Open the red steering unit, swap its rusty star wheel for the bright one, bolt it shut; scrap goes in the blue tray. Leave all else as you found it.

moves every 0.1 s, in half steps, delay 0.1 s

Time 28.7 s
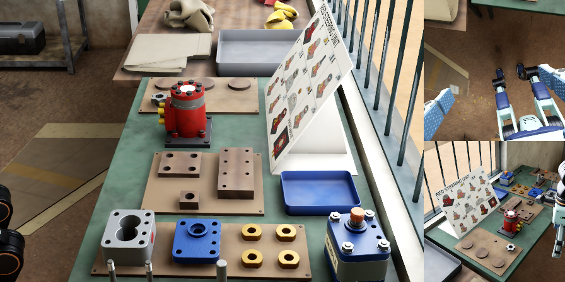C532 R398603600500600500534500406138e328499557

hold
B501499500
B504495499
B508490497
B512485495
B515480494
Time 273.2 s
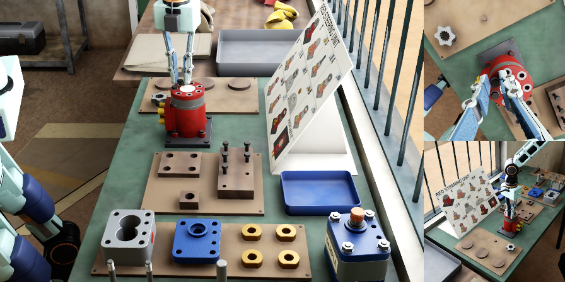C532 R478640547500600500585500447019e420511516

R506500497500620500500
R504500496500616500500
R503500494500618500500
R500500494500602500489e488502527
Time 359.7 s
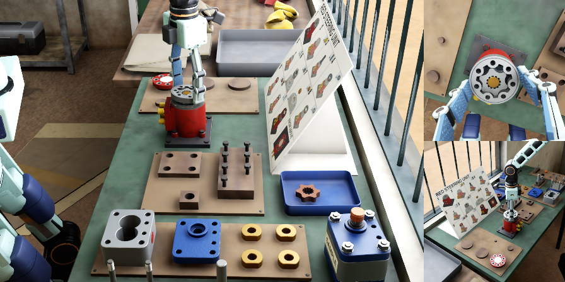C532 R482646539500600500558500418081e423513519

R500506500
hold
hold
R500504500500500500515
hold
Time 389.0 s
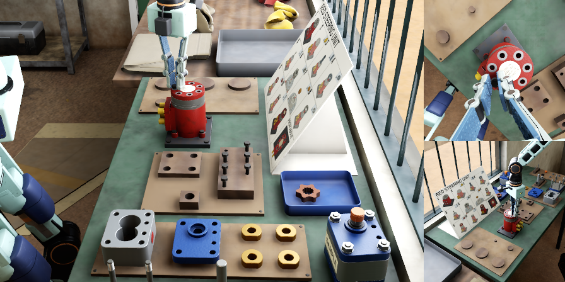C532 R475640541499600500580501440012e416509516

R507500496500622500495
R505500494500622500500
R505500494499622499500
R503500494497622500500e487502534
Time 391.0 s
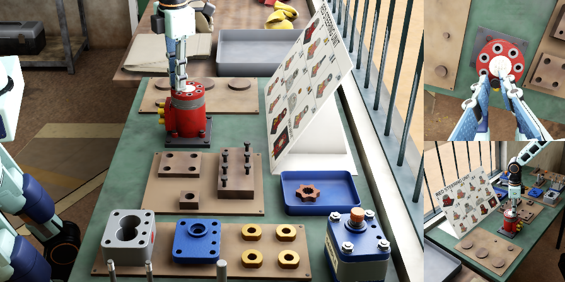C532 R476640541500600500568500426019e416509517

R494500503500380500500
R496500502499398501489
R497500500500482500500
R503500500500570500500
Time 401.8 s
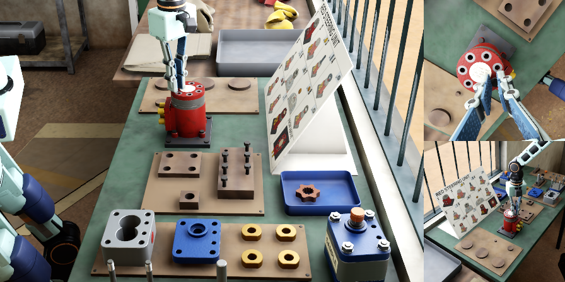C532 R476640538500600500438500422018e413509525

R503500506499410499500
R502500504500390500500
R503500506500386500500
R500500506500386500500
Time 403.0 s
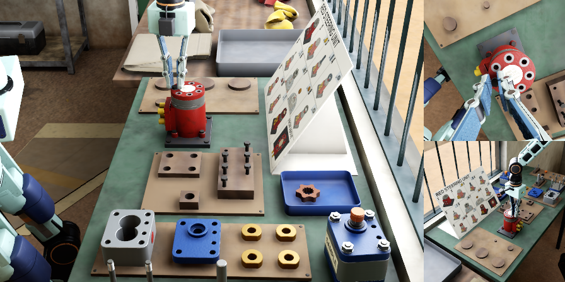C532 R475640541499600500599501483012e417509513

hold
hold
R504500498501508499500
R506500500501544499500
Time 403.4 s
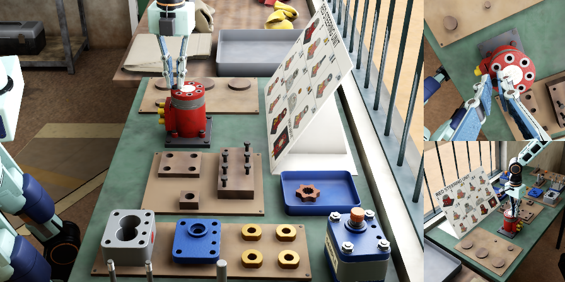C532 R475640541500600500598500478012e417509513

R507500498500584500500
R508500497500602500500
R507500496499604499500
R507500496499606499500
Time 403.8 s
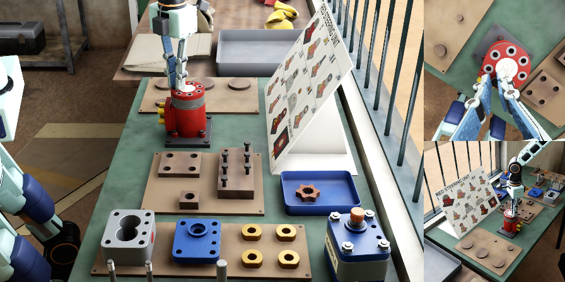C532 R476640541500600500564501424012e416509517

R505500494500604500500
R504500496500606500500
R503500494500606500500e488502530
R501500496499606499500
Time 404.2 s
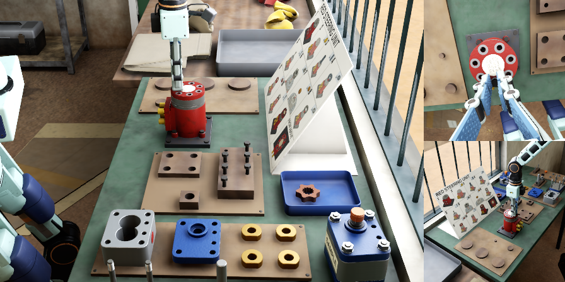C532 R476640539500600501492501400012e414509522

R501500496497598500500
R499500499499562501500
R500500500500524500500
hold
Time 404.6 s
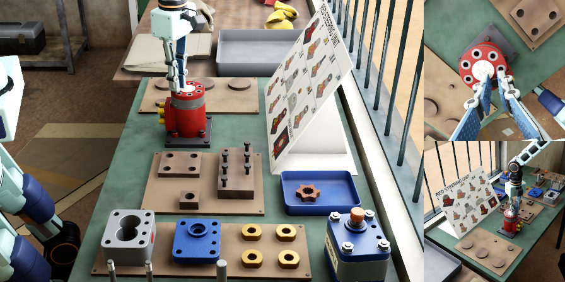C532 R476640538500600500448500415013e413509525

R500500503
R500500503500500500510
R500500503500500500509
hold
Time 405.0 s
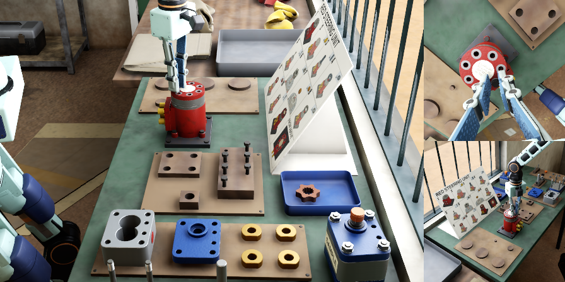C532 R476640539500600500448500415024e413509525

hold
R501498499
R501484499
R504472496500498500500
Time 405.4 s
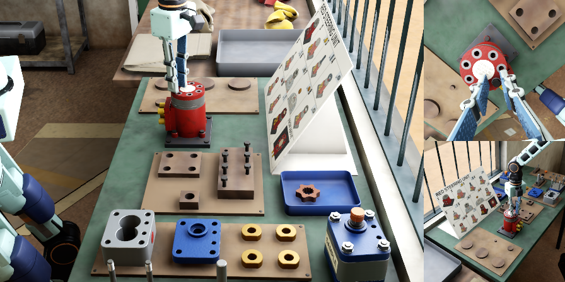C532 R477638539500600500448500415023e412509525

R515472487500496500500
R532484475500492500500
R555496459501488501500
R575506444501482501500
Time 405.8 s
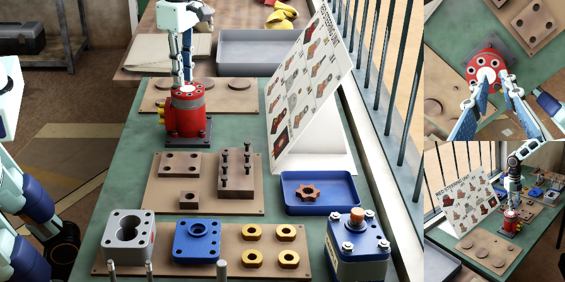C532 R483634533500600500453500412023e415510523

R590522431500478500500
R594540427499478499500
R596558428500478497500
R590564431501478499500
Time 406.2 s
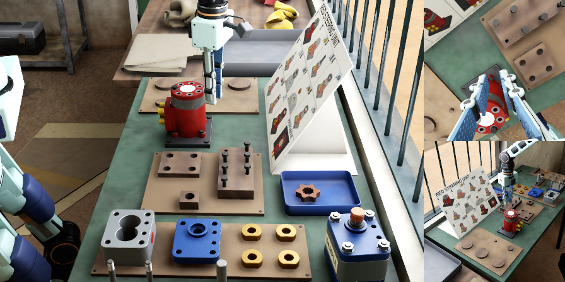C532 R503643518499600500469500405023e432521518

R578558441501482499500
R564550453500486497500
R543544469500490497500
R525540482500494497500
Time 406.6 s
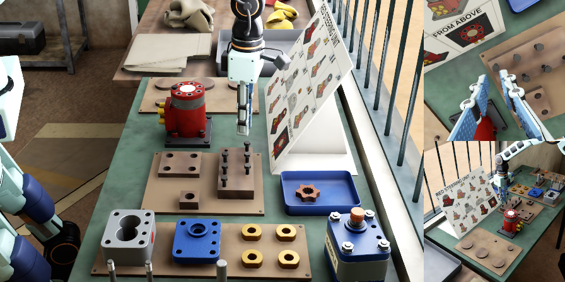C532 R517654507498600500480500402023e446533512

R511538494
R503532500
R499518501
hold
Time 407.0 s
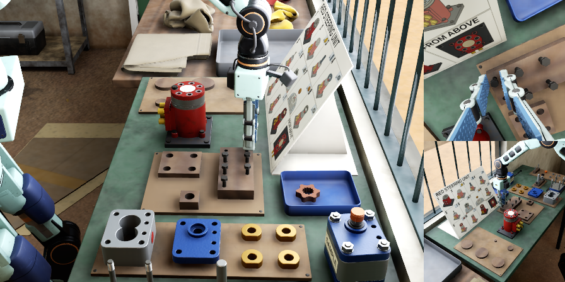C532 R518661506499600500481500402023e448537511

hold
hold
hold
R501500501500498500484
R502500504
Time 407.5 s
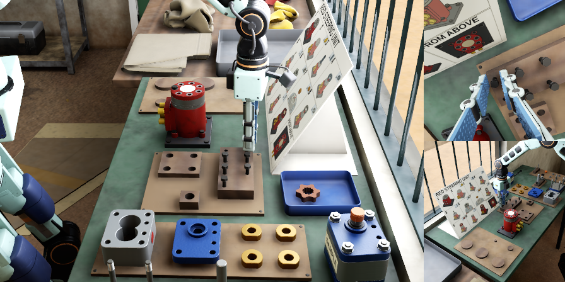C532 R518661506500600500481500402021e448537511

hold
hold
hold
R500496500
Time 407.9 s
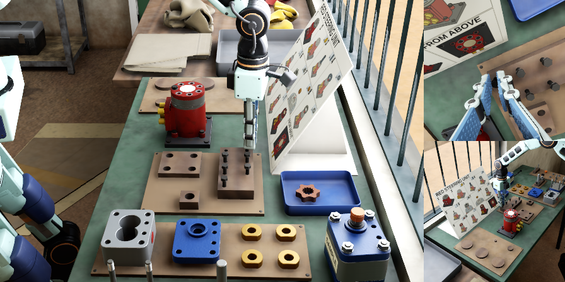C532 R518661506500600500481500402012e448537512

R500484500
R500468500
R499456501
R499450501
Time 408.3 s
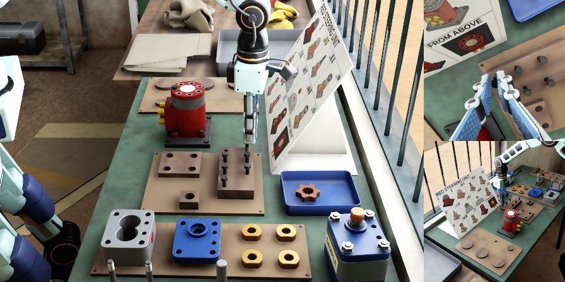C532 R518653507500600500481500402012e446534512

R496448504500496500500
R489448509500492500500
R477446522500482500500
R463446536500470500500
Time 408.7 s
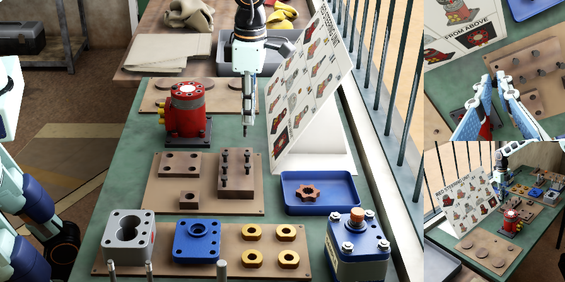C532 R516643509500600500488500401012e440527512

R448438555499456501500
R434434567499446501500
R428436570499442501500
R424438574500438503500
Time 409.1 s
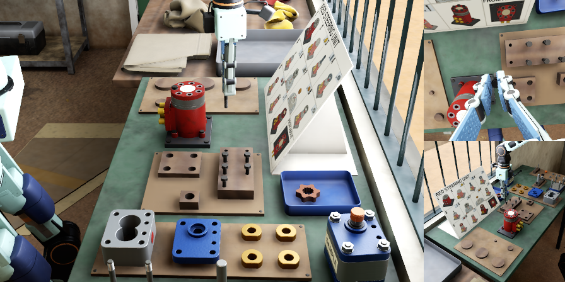C532 R501627525501600500532499405012e426514514

R422456577500434503500
R420474582501432501500
R427490574500440500500
R437496564499448501500
